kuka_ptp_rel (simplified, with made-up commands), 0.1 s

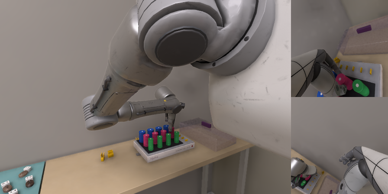R joints 91 72 -46 122 -95 99 -111, 485 -180 530, 0 0 -100, 100 0 0, 104, tips 9 -10 133, 25 112 135, 7 113 135, -11 113 131. L joints 54 21 -74 98 30 -60 47, 592 -108 104, 0 0 -100, -71 70 0, 15, tips 15 -28 134, 17 -70 135, 7 -48 67, -11 -46 61. Torso joints 826. Base. Camera -109 379 466, 88 -42 -21, -43 -90 -2

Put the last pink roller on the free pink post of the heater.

L: GRIP(0.5)
